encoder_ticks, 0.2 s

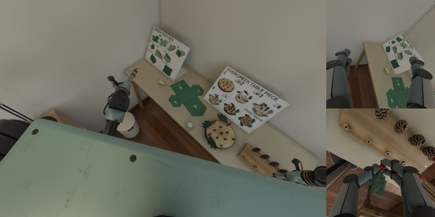R joints -43 72 84 80 -47 78, 229 -595 125, -3 4 -100, 4 -100 -4, 6, tips 0 -12 145, 12 12 147, -12 11 146. L joints -17 5 126 -26 -47 153, 514 329 350, 86 34 -38, 49 -73 47, 126, tips 0 75 145, 12 -74 147, -12 -74 147. Torso joints 932. Base. Camera 113 13 873, 45 11 -89, 24 -97 0
1557,2862,3002,2954,1511,2934,6,0,-12,145,12,12,147,-12,11,146,1850,2106,3482,1748,1510,3788,126,0,75,145,12,-74,147,-12,-74,147,932,0,0,2048

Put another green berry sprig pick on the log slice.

1585,2837,3046,2882,1472,2892,0,0,-5,142,12,5,145,-12,7,144,1850,2107,3482,1749,1510,3789,126,0,75,145,12,-74,147,-12,-74,147,932,0,0,2048
